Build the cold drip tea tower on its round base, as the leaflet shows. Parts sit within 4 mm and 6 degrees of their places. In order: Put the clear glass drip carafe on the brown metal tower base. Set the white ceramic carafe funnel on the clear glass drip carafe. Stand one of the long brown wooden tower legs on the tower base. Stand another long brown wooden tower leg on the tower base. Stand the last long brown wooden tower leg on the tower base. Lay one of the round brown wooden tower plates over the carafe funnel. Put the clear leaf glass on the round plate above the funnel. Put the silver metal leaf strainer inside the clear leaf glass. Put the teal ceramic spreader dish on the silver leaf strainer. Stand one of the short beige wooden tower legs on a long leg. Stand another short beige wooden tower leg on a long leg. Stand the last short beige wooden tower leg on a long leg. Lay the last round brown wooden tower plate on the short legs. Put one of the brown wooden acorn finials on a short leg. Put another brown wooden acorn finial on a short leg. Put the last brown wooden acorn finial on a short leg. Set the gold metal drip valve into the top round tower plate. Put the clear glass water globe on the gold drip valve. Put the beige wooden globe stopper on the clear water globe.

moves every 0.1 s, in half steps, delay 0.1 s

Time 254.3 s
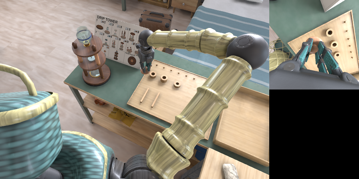C557 R511711432499600500594500535020e586604352

R468396507
R464398509
R456404512
R447408516
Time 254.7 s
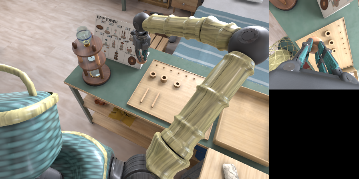C557 R503689434499600500594501535020e581594350

R438416518
R431420517
R426424519
R428426520
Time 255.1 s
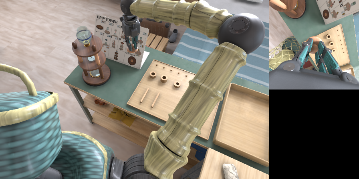C557 R489670438500600500594501535020e570586353

R425426521
R425424521500500500500
R425424521
R424426519
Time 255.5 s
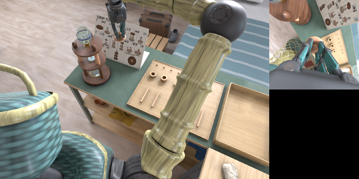C557 R472654443500600499594500535020e555580357

R424428519
R422428521
R417436524
R410448526
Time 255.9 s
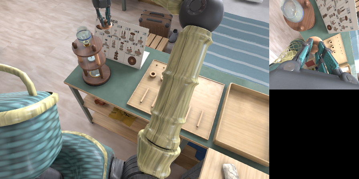C557 R455638448500600499594501535020e538575362

R404464527
R402480527
R404500527
R413518523
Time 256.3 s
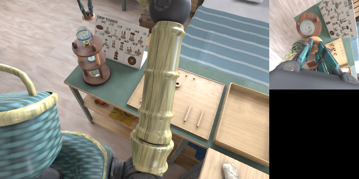C557 R433633454500600499594500535020e518577368

R436538517
R461552512
R485552506
R497548500
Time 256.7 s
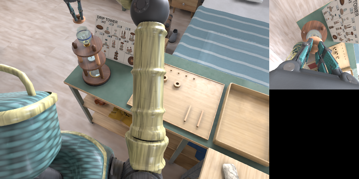C557 R423641456500600500594500535020e510580372

R501538498
R498528499
R501518498
R503508500
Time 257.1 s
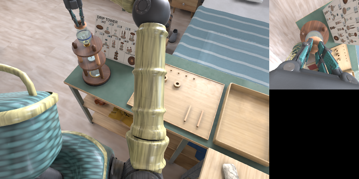C557 R423649456500600500594500535020e511583374

R502502501
hold
R498500499
hold
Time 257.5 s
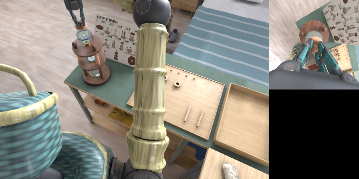C557 R424650456500600500594500535020e511584374

hold
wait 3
R501500498
hold
hold
